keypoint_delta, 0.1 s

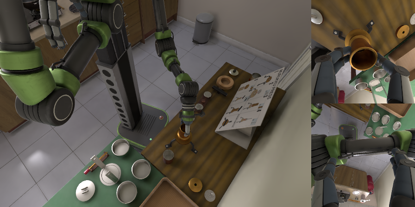R -243 274 447, 0 100 0, -24 0 -97, 126, tips 0 -75 146, 12 74 147, -12 74 147. L 131 854 402, -2 98 -19, 1 -19 -98, 51, tips 0 34 145, 12 -35 147, -12 -35 147. Base. Camera 1901, -3 83 56, 100 3 0

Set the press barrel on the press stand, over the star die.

R500500500 L511500496453502528504497487t500479495i500520495m500520495 B500500500
